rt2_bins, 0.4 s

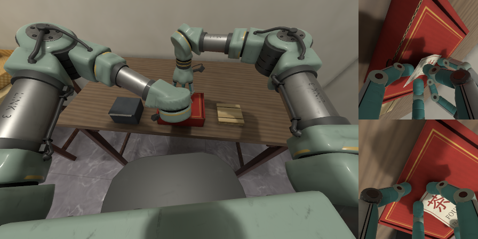R 562 -64 82, 0 0 -100, -98 19 0, 29, tips 0 -21 146, 19 12 146, -20 12 146. L 464 -41 97, 65 -12 -75, 53 78 33, 17, tips 0 17 147, 14 -8 147, -15 -8 147. Base. Camera 100 -7 490, 60 -5 -80, -9 -100 0

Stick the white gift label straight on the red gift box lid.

0 108 132 127 128 128 130 200 128 129 127 127 128 127 128 128 128 122 169 146 131 141 128 223 128 128 128 128 128 128 128 128 128 128 128 128
